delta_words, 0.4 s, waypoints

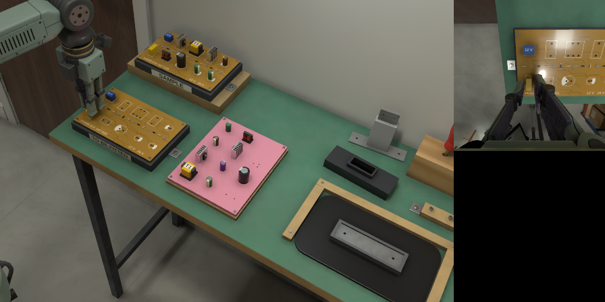R -276 801 843, 0 100 0, 84 0 -54, 19. Camera 1728, 3 75 66, 100 -4 0

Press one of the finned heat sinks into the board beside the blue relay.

R right 59 up 24 near 27 open 10
